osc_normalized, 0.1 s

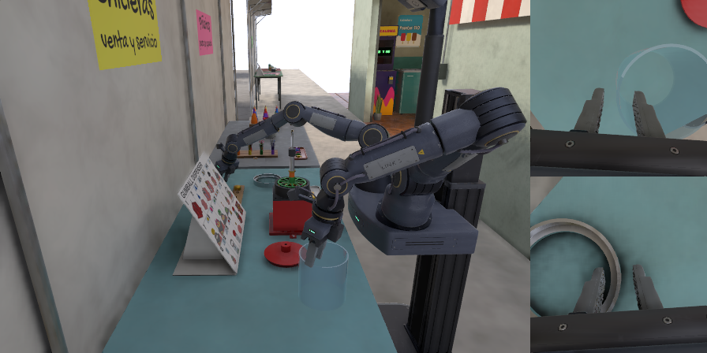R 692 -489 31, 31 -32 -90, -71 -70 0, 32. L 369 390 153, 17 -13 -98, -58 -81 1, 33. Base. Camera 484 1148 641, 0 -94 -34, -100 1 -2

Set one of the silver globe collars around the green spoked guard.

[0.000, 0.000, 0.000, 0.005, 0.005, -0.001, 0.95, 0.000, 0.000, 0.000, 0.000, 0.000, 0.000, 0.40, 0.000, 0.000, 0.000]
